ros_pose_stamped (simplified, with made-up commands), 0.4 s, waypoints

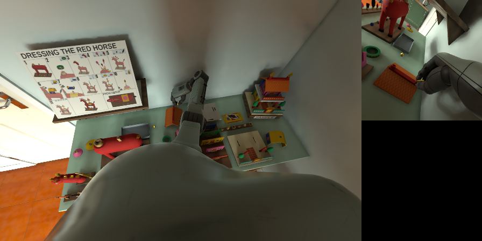R 657 -195 119, 2 8 -100, 33 94 8, 0, tips 20 47 149, 30 66 149, 8 64 150, -13 52 67. Base. Head -19 60. Camera 93 -22 909, 47 -16 -87, -33 -95 0
pose: {position: {x: 0.6569, y: -0.1951, z: 0.1188}, orientation: {x: 0.168, y: 0.985, z: 0.039, w: 0.003}}
gripper: {position: 0.0000}
thumb: {thumb_x: 0.0197, thumb_y: 0.0472, thumb_z: 0.1486}
index: {index_x: 0.0303, index_y: 0.0660, index_z: 0.1495}
middle: {middle_x: 0.0082, middle_y: 0.0640, middle_z: 0.1501}
ring: {ring_x: -0.0134, ring_y: 0.0515, ring_z: 0.0672}
base: {forward: 0.0000, left: 0.0000, turn_left: 0.000}
head: {pan: -0.333, tilt: 1.054}

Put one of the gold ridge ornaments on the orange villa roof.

pose: {position: {x: 0.6757, y: -0.1671, z: 0.1065}, orientation: {x: 0.168, y: 0.985, z: 0.039, w: 0.004}}
gripper: {position: 0.0005}
thumb: {thumb_x: 0.0197, thumb_y: 0.0572, thumb_z: 0.1456}
index: {index_x: 0.0294, index_y: 0.0622, index_z: 0.1479}
middle: {middle_x: 0.0080, middle_y: 0.0584, middle_z: 0.1471}
ring: {ring_x: -0.0133, ring_y: 0.0507, ring_z: 0.0678}
base: {forward: 0.0002, left: 0.0000, turn_left: 0.000}
